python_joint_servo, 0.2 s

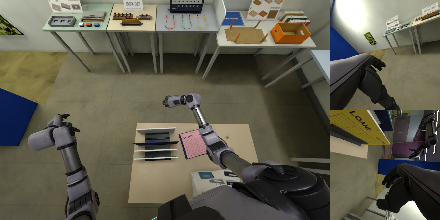R joints 9 8 89 58 -65 -127, 557 -186 1049, 76 13 -64, -18 98 0, 40, tips 15 19 124, 23 74 126, 5 74 125, -11 40 66, -27 38 59. L joints 14 23 96 10 -68 27, 576 432 1166, 14 -6 -99, -92 -39 -11, 96, tips 15 12 123, 26 -105 124, 5 -106 125, -16 -106 122, -40 -102 103. Torso joints 733. Base. Camera 212 -21 1820, 34 -13 -93, -37 -93 0
right.servo_j([0.150, 0.132, 1.556, 1.013, -1.135, -2.209])
right.gripper.move(0.040)
right.move_thumb(0.015, 0.019, 0.124)
right.move_index(0.023, 0.074, 0.126)
right.move_middle(0.005, 0.074, 0.125)
right.move_ring(-0.011, 0.040, 0.066)
right.move_little(-0.027, 0.038, 0.059)
left.servo_j([0.253, 0.395, 1.667, 0.176, -1.188, 0.476])
left.gripper.move(0.096)
left.move_thumb(0.015, 0.012, 0.123)
left.move_index(0.026, -0.105, 0.124)
left.move_middle(0.005, -0.106, 0.125)
left.move_ring(-0.016, -0.106, 0.122)
left.move_little(-0.040, -0.102, 0.103)
torso.move(0.733)
base.move(0.000, 0.000, 0.000)

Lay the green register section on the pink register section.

right.servo_j([0.146, 0.135, 1.560, 1.014, -1.135, -2.207])
right.move_index(0.022, 0.074, 0.126)
left.servo_j([0.248, 0.395, 1.671, 0.175, -1.189, 0.478])
base.move(-0.012, -0.016, 0.047)
